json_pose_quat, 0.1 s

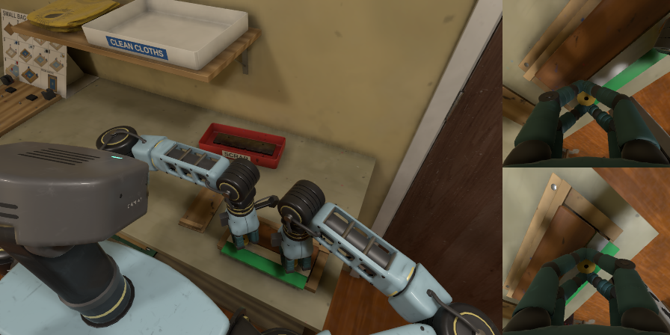R 337 -181 863, 0 0 -100, -83 -55 0, 0, tips 19 -3 130, 19 5 130, -19 4 130, -19 -2 130. L 344 -51 864, 0 0 -100, -71 -70 0, 0, tips 19 0 128, 19 -7 133, -19 -4 129, -19 6 132. Base. Camera -8 -245 1538, 63 29 -72, 40 -91 -2
{"right": {"position": [0.337, -0.181, 0.863], "rotation": [0.001, -0.881, 0.473, -0.001], "gripper": 0.000, "thumb": [0.019, -0.003, 0.130], "index": [0.019, 0.005, 0.130], "middle": [-0.019, 0.004, 0.130], "ring": [-0.019, -0.002, 0.130]}, "left": {"position": [0.344, -0.051, 0.864], "rotation": [0.000, 0.923, -0.384, 0.001], "gripper": 0.000, "thumb": [0.019, 0.000, 0.128], "index": [0.019, -0.007, 0.133], "middle": [-0.019, -0.004, 0.129], "ring": [-0.019, 0.006, 0.132]}, "base": [0.000, 0.000, 0.000]}

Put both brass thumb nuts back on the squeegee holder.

{"right": {"rotation": [-0.002, -0.676, 0.737, 0.003], "thumb": [0.018, 0.011, 0.122], "index": [0.019, -0.016, 0.118], "middle": [-0.019, -0.015, 0.118], "ring": [-0.019, 0.018, 0.117]}, "left": {"position": [0.345, -0.051, 0.864], "rotation": [0.001, 0.742, -0.670, 0.001], "thumb": [0.018, -0.011, 0.122], "index": [0.019, 0.020, 0.116], "middle": [-0.019, 0.015, 0.118], "ring": [-0.019, -0.019, 0.117]}}
